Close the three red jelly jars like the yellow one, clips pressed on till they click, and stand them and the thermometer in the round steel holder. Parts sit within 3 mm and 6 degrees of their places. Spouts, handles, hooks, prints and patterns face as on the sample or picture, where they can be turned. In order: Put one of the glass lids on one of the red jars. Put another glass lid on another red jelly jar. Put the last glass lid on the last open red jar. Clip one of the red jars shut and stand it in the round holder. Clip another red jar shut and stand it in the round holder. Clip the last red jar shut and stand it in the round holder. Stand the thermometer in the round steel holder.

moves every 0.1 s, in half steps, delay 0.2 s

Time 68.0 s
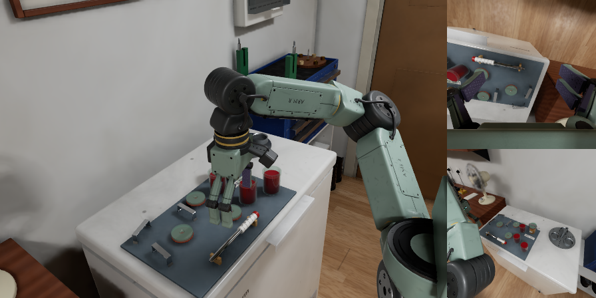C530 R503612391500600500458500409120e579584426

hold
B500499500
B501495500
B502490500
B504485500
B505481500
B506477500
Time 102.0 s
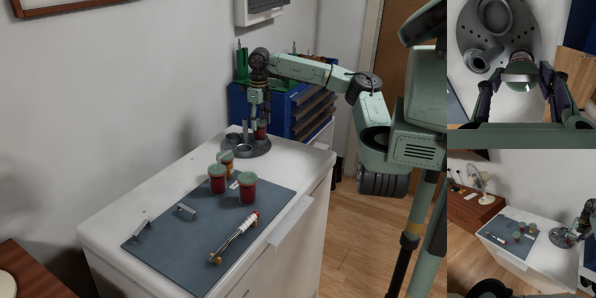C530 R529642550500600500561500579063e611603518

R500494500
R500480500
R501462498
R494432490500498500500
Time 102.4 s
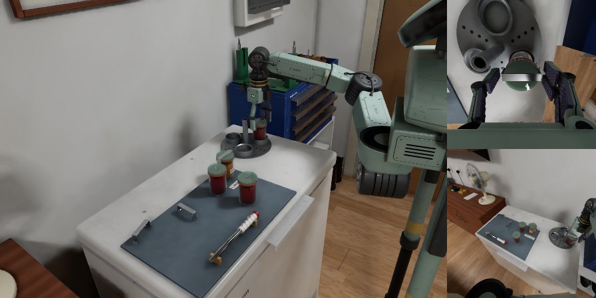C530 R529641550500600500562500579077e610602518

R485410479500494500500
R468410458500494500500
R455428438500494500500
R444452425500494500500
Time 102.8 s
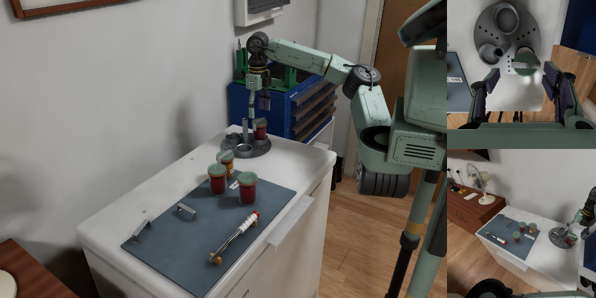C530 R527626547500600500559500580077e607596516

R436468414500494500500
R436486414500496500500
R433494409500494500500
R435502412498494499500
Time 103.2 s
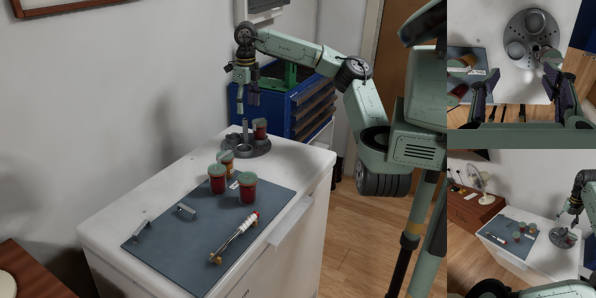C530 R515617530500600500556500583077e599589514

R433508411498494499500e443500495
R434514414500494500500
R435518412500494500500
R435518410499494502500
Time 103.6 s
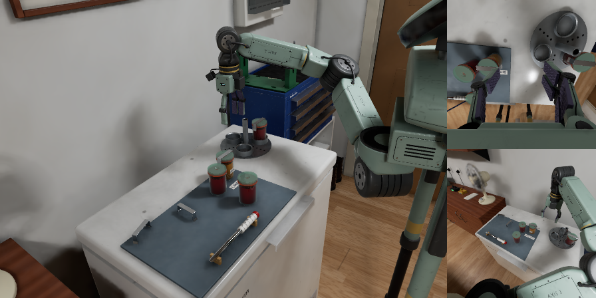C530 R501617511500600500553500585077e587586512

R436520414499494502500
R437524412498494501500
R435526412498494499500
R438526417500494500500
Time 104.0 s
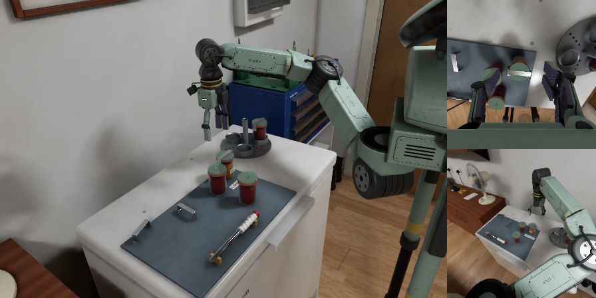C530 R486622490500600500548500588077e570586508

R434528414499494502500
R436532414499496502500
R438532415499496502500
R438532415499494502500
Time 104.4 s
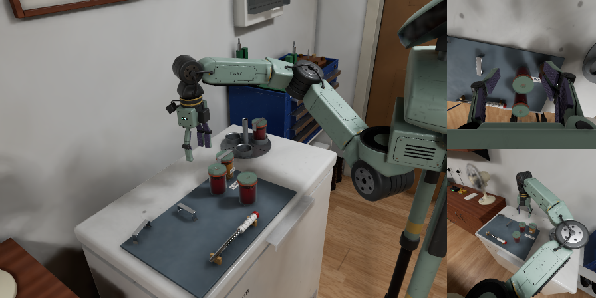C530 R474627474501600500545500589077e559587504

R438532417499494502500
R436534414499494502500
R438534415500494500500
R440534417500494500500
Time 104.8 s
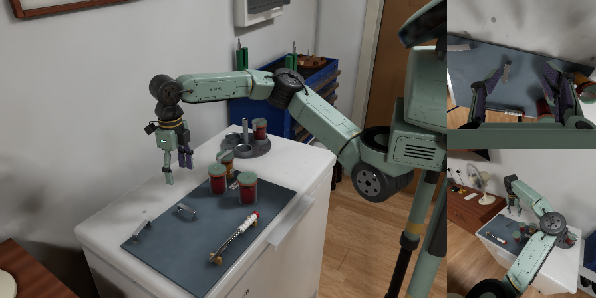C530 R461635455500600500542500591077e543589495

R438536417499494502500
R437536419499494502500
R442534422499494502500
R453528435
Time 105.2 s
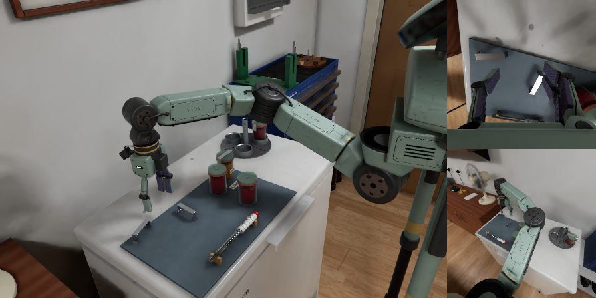C530 R448642437501600500537500593077e528594481

R466520456501498502500
R482510481
hold
hold
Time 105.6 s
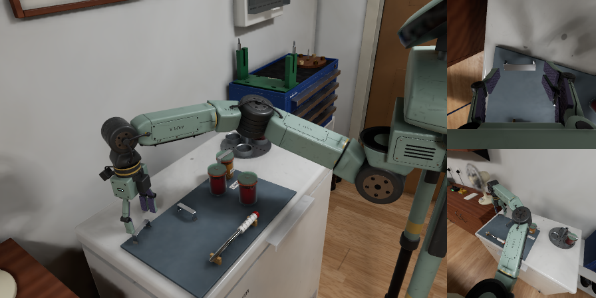C530 R439648425501600501535499594077e518598468

hold
hold
hold
R500516500
R500534500
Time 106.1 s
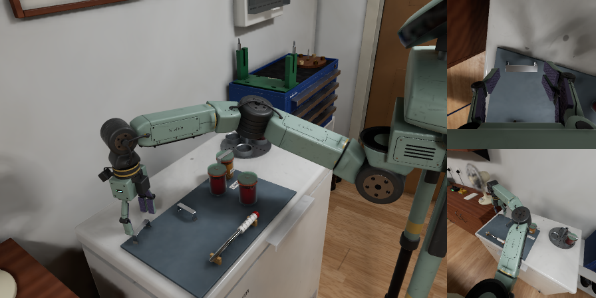C530 R439648425500600500535500594077e518598467

R499542502
R499540502
R500524500
hold
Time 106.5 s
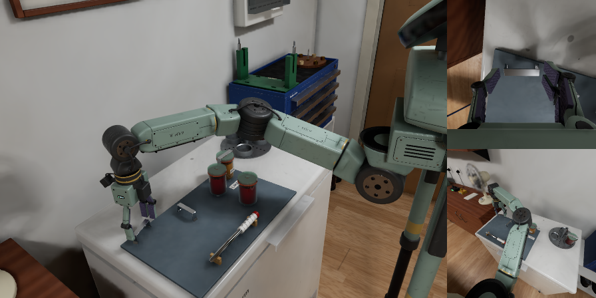C530 R438653425500600500535500594077e517601468

hold
R500500500498500499476
R500502500
R500502500500500500500
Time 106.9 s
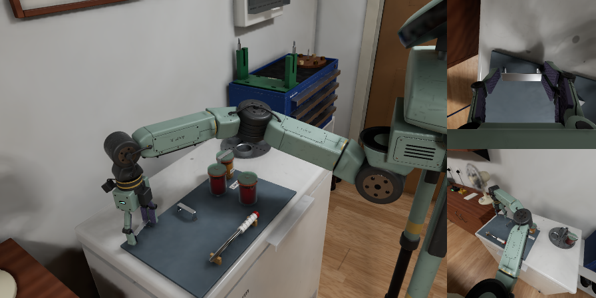C530 R438656425500600500535500594077e517602469

hold
hold
R502498501
R504482501
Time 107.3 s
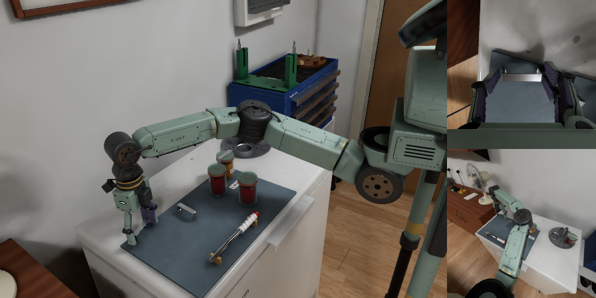C530 R438656425500600500535500594075e517602469

R513466506500502500500
R539452517500504500500
R565450528500506500500
R584452535500506500500
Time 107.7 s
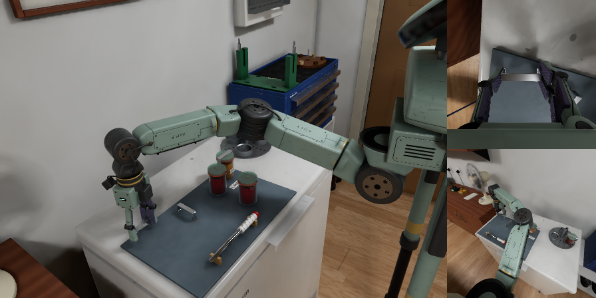C530 R440653425500600500535500594063e518600470

R591458539501506498500
R593464540499506498500e568476568
R595466540499506498500
R595470540499506498500e568494562
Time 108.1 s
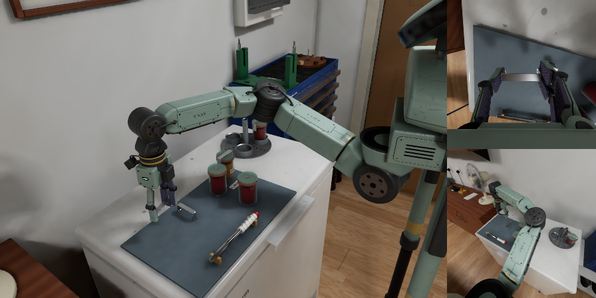C530 R456643432499600500539500592063e530592483

R595472538501508498500e564510561
R595474540501508498500
R597474541499506498500
R599476541499506498500
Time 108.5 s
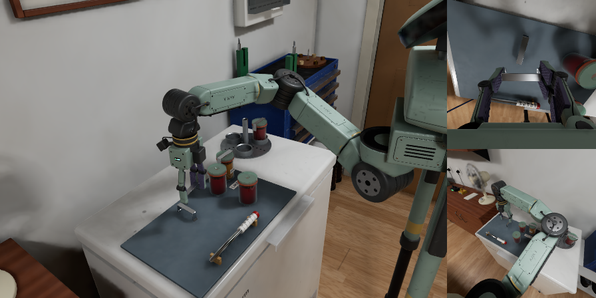C530 R475636441499600500544501590063e545591497

R599478541501506496500
R595484540501506496500
R591488537499506498500
R573498530
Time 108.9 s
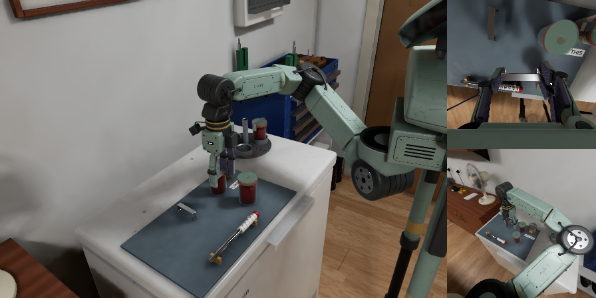C530 R496631450499600500548500588063e563589508

R548506521501504498500
R524508511501502498500
hold
hold
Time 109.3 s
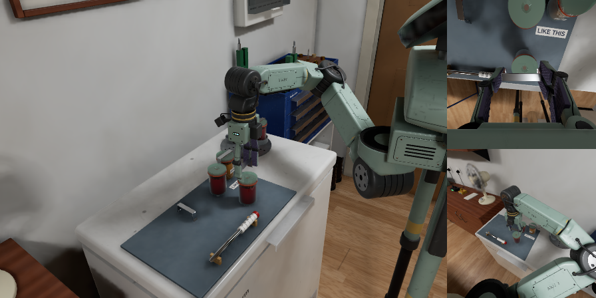C530 R511631456499600500551500586063e579591513

hold
R500512500e497510503
R500526500e498518508
R500536500
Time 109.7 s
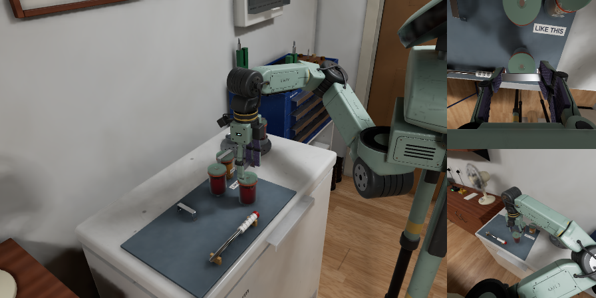C530 R512631457500600500551500586063e580591513

R500536500
R500532500
R500526500
R500524500
